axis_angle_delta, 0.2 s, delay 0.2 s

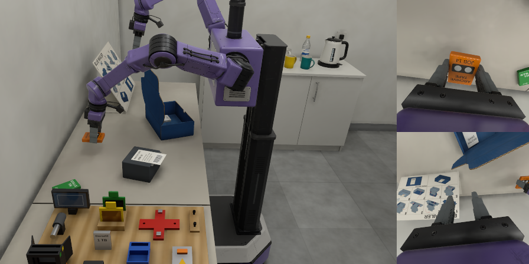R 471 -166 362, 20 -5 -98, -6 100 -7, 40. L 612 180 84, 14 -1 -99, 5 100 0, 59. Base. Camera 317 1445 793, -9 -88 -47, -100 7 6

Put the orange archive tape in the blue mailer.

right position: 0.0 0.0 0.0
left position: -5.7 2.1 10.4; rotation: 0.06 1.00 -0.07 0.3; gripper: 5.3
base: 0.0 0.0 0.0
